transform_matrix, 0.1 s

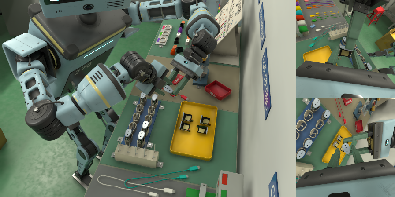R 525 -9 1026, 13 62 -77, 15 75 64, 36. L 534 19 1008, -14 -75 -65, -98 19 -1, 39. Base. Camera 991 -685 1720, -46 57 -67, 78 63 0
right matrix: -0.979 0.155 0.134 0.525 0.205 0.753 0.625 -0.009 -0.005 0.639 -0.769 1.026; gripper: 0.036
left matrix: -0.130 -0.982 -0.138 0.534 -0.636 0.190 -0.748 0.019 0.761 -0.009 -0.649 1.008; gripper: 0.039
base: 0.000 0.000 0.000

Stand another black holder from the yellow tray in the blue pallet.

right matrix: -0.979 0.149 0.136 0.526 0.202 0.755 0.623 -0.002 -0.010 0.638 -0.770 1.018
left matrix: -0.130 -0.982 -0.138 0.534 -0.636 0.190 -0.748 0.019 0.761 -0.010 -0.649 1.008; gripper: 0.033
